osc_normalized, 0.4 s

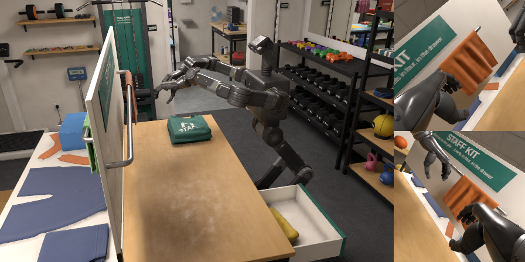R 552 -181 1192, 39 19 -90, 79 44 43, 52, tips 15 13 124, 21 80 125, 4 80 125, -12 80 122, -28 83 109. L 626 43 1220, 44 -10 -89, -81 38 -44, 52, tips 15 -13 124, 21 -80 125, 4 -81 125, -13 -80 121, -27 -83 109. Base. Camera 765 1713 1837, -17 -88 -44, -98 21 -3

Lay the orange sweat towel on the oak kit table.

[0.361, -0.088, 0.386, 0.046, -0.099, -0.268, -0.08, 0.000, 0.000, 0.000, 0.000, 0.000, 0.000, 0.000, 0.000, 0.000, 0.000, 0.000, 0.000, 0.000, 0.000, 0.000, 0.206, -0.079, 0.345, -0.073, -0.106, 0.210, -0.07, 0.000, 0.000, 0.000, 0.000, 0.000, 0.000, 0.000, 0.000, 0.000, 0.000, 0.000, 0.000, 0.000, 0.000, 0.000, 0.000, 0.000, 0.000]
